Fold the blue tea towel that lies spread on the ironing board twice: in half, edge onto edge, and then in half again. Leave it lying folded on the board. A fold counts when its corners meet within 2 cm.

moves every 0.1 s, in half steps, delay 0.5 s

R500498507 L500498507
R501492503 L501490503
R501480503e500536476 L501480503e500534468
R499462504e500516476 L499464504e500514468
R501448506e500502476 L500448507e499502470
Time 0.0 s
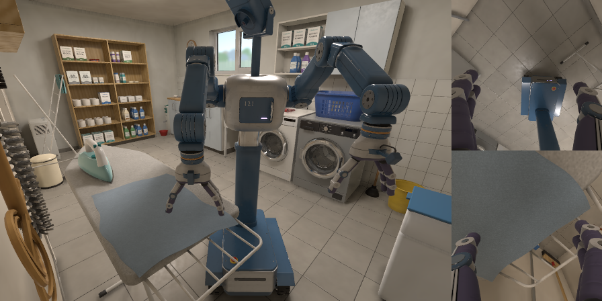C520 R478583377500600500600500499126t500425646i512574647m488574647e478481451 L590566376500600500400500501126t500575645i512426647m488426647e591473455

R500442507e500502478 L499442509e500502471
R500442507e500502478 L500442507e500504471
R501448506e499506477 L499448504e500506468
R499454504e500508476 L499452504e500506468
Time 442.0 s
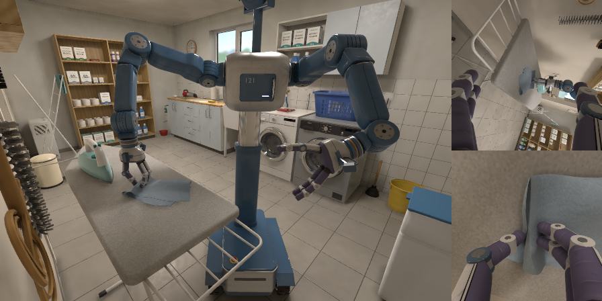C520 R415591429505600500599495485013t500489646i512519648m488518648e410470486 L543555378409541496459409499126t500576646i512426647m488426647e595474444

Rt500509496i500490496m500491496
Ri500491496
hold
hold
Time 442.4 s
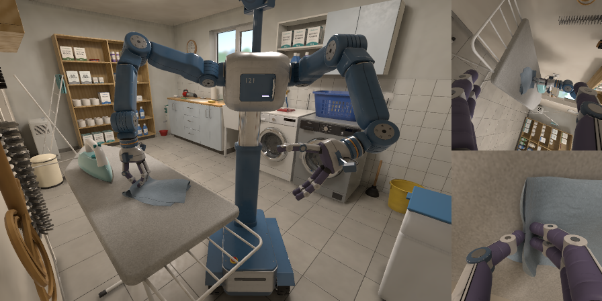C520 R415591429505600500599495485006t500489646i512512647m488511647e410470487 L543555378409541496459409499126t500576646i512426647m488426647e595474444

hold
hold
hold
hold
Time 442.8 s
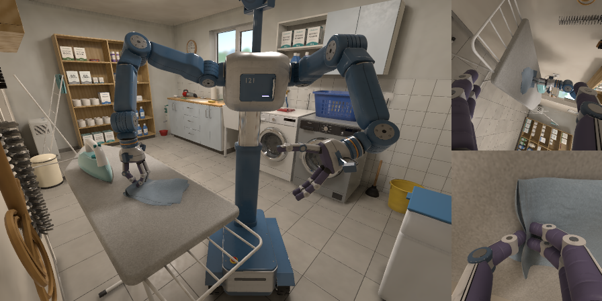C520 R415591429505600500599495485001t500491645i512510647m488507645e410470486 L543555378409541496459409499126t500576646i512426647m488426647e595474444

R492492519499502494500
R485494521498504489500
R480494523498506484500
R480494523498504484500
R481496521498504484500
R484496520498504484500
R485496519498506484500
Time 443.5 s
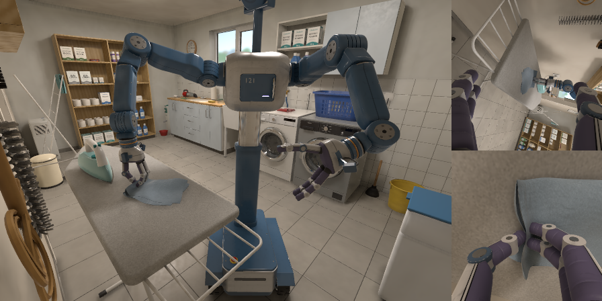C520 R414591429509600498598491484000t500491645i512510646m488507645e408471489 L543555378409540496460409499126t500576646i512426647m488426647e595474444

R486496520497506486500
R489494519498504492500
R495492518
R499490516500500500500
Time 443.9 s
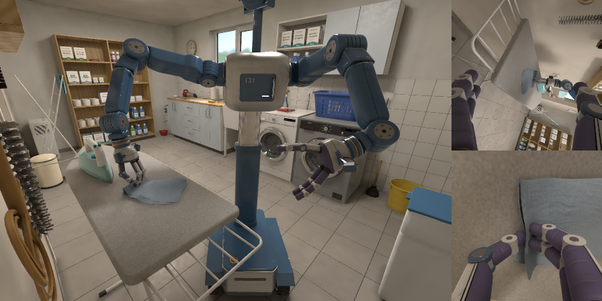C520 R411591430520598496596479481001t500491645i512510646m488509645e406475493 L543555378409541496460409499126t500576646i512426647m488426647e595474444

R502490516
hold
hold
hold
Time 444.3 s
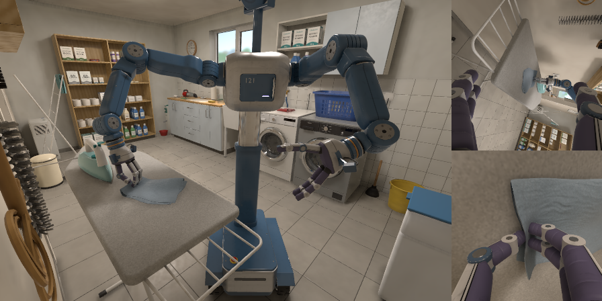C520 R409592430527596494594473479000t500491645i512509646m488508645e405477494 L543555378409541496459409499126t500576646i512426647m488426647e595474444

Rt500488501i500503501m500503502
hold
hold
hold
Rm500501500
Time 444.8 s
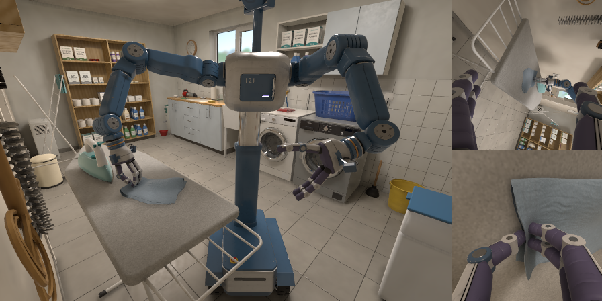C520 R409592430527596494594472479000t500491645i512509646m488508645e405477494 L543555378409541496459409499126t500576646i512426647m488426647e595474444

hold
hold
hold
hold
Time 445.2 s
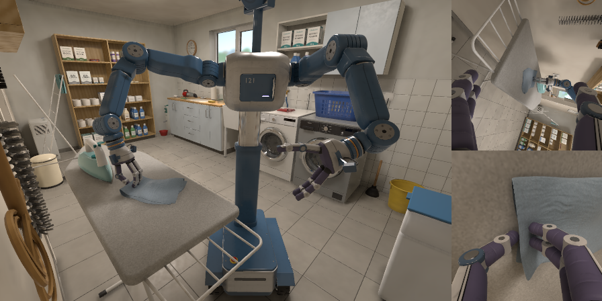C520 R409592430527596494594473479015t500479646i512511647m488511647e405477494 L543555378409541496459409499126t500576646i512426647m488426647e595474444

R499488519503500509500
R499488519505500521500
R499486519506500526500
R500486517508500527500
R500486517506500526500
R500490517506502523500
R499490516504502515500
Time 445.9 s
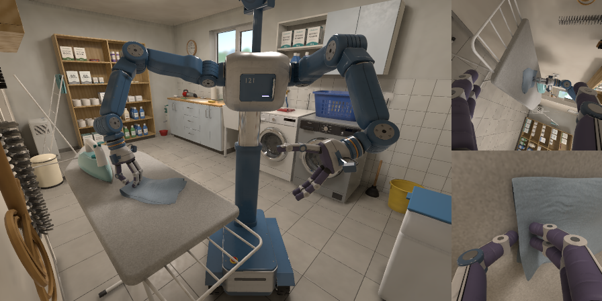C520 R409592430521598496595479479015t500479646i512511647m488511647e405476494 L543555378409541496459409499126t500576646i512426647m488426647e595474444

hold
hold
hold
Rt500492500
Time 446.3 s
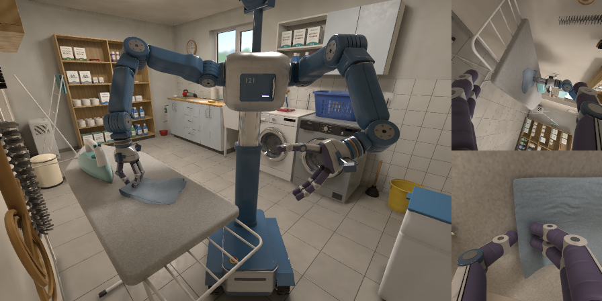C520 R409591430503600499598497478015t500479646i512511647m488511647e408472490 L543555378409541496459409499126t500576646i512426647m488426647e595474444

Rt500481501
Rt500477502
Rt500477501
Rt500480499
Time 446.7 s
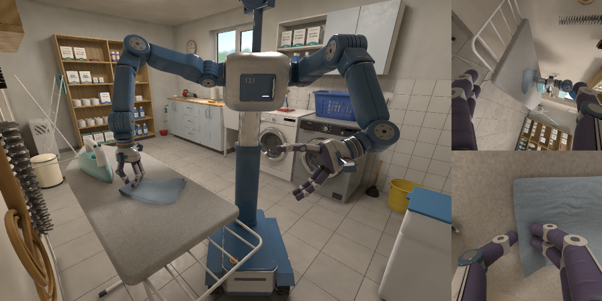C520 R409591430500600500598500478015t500479646i512512647m488511647e408471489 L543555378409541496459409499126t500576646i512426647m488426647e595474444

Rt500487498
hold
hold
hold
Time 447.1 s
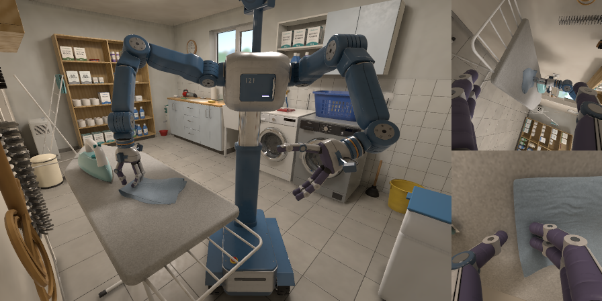C520 R409591430500600500598500478037t500457648i512512647m488511647e408471489 L543555378409541496459409499126t500576646i512426647m488426647e595474444

R501482513
R501474506
R499474497
R496480492502502501500
R493484488
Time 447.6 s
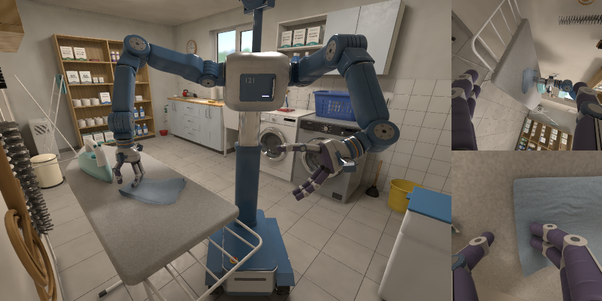C520 R409591430500600500598500478050t500445646i512512647m488511647e408471489 L543555378409541496459409499126t500576646i512426647m488426647e595474444

R493486486499502502500
R491492489499504502500
R487494494501504503500
R486500500502504504500
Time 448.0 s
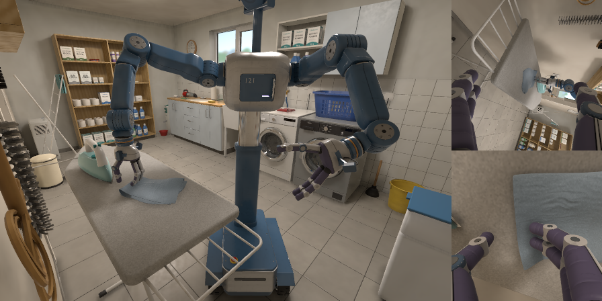C520 R409588428500600500598500478050t500445646i512512647m488511647e410469487 L543555378409541496459409499126t500576646i512426647m488426647e595474444

R484504506501504506500
R484506513501502506500
R484506516501502506500
R486504517
